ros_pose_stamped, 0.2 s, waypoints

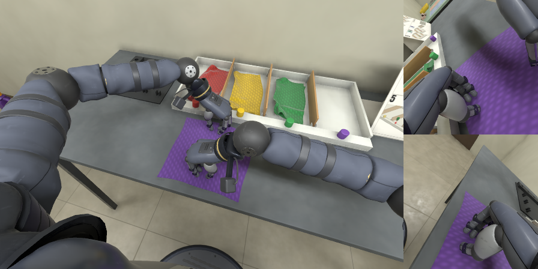R 354 118 10, 0 2 -100, -1 100 2, 15, tips 15 21 125, 21 53 126, 4 50 125, -12 49 121, -28 55 110. L 528 119 10, 0 -1 -100, -1 100 -1, 13, tips 15 -28 125, 21 -57 125, 4 -54 125, -12 -54 122, -28 -54 109. Base. Head 20 52. Camera 120 26 511, 58 21 -79, 34 -94 0
right_pose: {position: {x: 0.3541, y: 0.1180, z: 0.0097}, orientation: {x: 0.003, y: -1.000, z: -0.008, w: 0.001}}
right_gripper: {position: 0.0153}
right_thumb: {thumb_x: 0.0148, thumb_y: 0.0209, thumb_z: 0.1248}
right_index: {index_x: 0.0213, index_y: 0.0525, index_z: 0.1262}
right_middle: {middle_x: 0.0038, middle_y: 0.0498, middle_z: 0.1251}
right_ring: {ring_x: -0.0124, ring_y: 0.0491, ring_z: 0.1215}
right_little: {little_x: -0.0280, little_y: 0.0547, little_z: 0.1096}
left_pose: {position: {x: 0.5276, y: 0.1185, z: 0.0098}, orientation: {x: -0.005, y: 1.000, z: -0.005, w: 0.000}}
left_gripper: {position: 0.0127}
left_thumb: {thumb_x: 0.0147, thumb_y: -0.0278, thumb_z: 0.1254}
left_index: {index_x: 0.0213, index_y: -0.0573, index_z: 0.1254}
left_middle: {middle_x: 0.0038, middle_y: -0.0536, middle_z: 0.1254}
left_ring: {ring_x: -0.0122, ring_y: -0.0545, ring_z: 0.1216}
left_little: {little_x: -0.0281, little_y: -0.0542, little_z: 0.1091}
base: {forward: 0.0000, left: 0.0000, turn_left: 0.000}
head: {pan: 0.348, tilt: 0.908}

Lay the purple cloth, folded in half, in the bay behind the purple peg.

right_pose: {position: {x: 0.3537, y: 0.1169, z: 0.0069}, orientation: {x: 0.004, y: -1.000, z: -0.008, w: 0.001}}
right_gripper: {position: 0.0033}
right_thumb: {thumb_x: 0.0158, thumb_y: 0.0329, thumb_z: 0.1228}
right_index: {index_x: 0.0203, index_y: 0.0465, index_z: 0.1242}
right_middle: {middle_x: 0.0038, middle_y: 0.0488, middle_z: 0.1241}
right_ring: {ring_x: -0.0123, ring_y: 0.0468, ring_z: 0.1212}
right_little: {little_x: -0.0279, little_y: 0.0485, little_z: 0.1096}
left_pose: {position: {x: 0.5276, y: 0.1172, z: 0.0069}, orientation: {x: -0.004, y: 1.000, z: -0.007, w: -0.001}}
left_gripper: {position: 0.0060}
left_thumb: {thumb_x: 0.0147, thumb_y: -0.0301, thumb_z: 0.1241}
left_index: {index_x: 0.0213, index_y: -0.0529, index_z: 0.1258}
left_middle: {middle_x: 0.0038, middle_y: -0.0486, middle_z: 0.1254}
left_ring: {ring_x: -0.0122, ring_y: -0.0495, ring_z: 0.1216}
left_little: {little_x: -0.0271, little_y: -0.0492, little_z: 0.1091}
